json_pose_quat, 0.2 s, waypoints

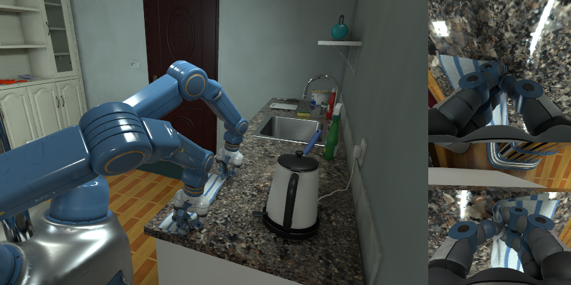R 258 300 28, -14 0 -99, -99 0 14, 0, tips 0 -8 110, 16 9 113, -16 9 114. L 258 640 33, -15 0 -99, 99 0 -15, 0, tips 0 8 116, 17 -6 119, -18 -6 119. Camera 571 -297 551, -34 87 -36, 93 37 2
{"right": {"position": [0.258, 0.300, 0.028], "rotation": [0.050, 0.706, -0.705, -0.048], "gripper": 0.000, "thumb": [0.000, -0.008, 0.110], "index": [0.016, 0.009, 0.113], "middle": [-0.016, 0.009, 0.114]}, "left": {"position": [0.258, 0.640, 0.033], "rotation": [0.052, -0.704, -0.706, 0.051], "gripper": 0.000, "thumb": [0.000, 0.008, 0.116], "index": [0.017, -0.006, 0.119], "middle": [-0.018, -0.006, 0.119]}}

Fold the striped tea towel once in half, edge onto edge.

{"right": {"position": [0.259, 0.300, 0.028], "rotation": [0.048, 0.706, -0.705, -0.046], "thumb": [0.000, -0.007, 0.109], "index": [0.015, 0.008, 0.113], "middle": [-0.015, 0.008, 0.113]}, "left": {"position": [0.258, 0.640, 0.032], "rotation": [0.048, -0.704, -0.707, 0.050], "thumb": [0.000, -0.004, 0.107], "index": [0.015, 0.003, 0.114], "middle": [-0.015, 0.003, 0.114]}}
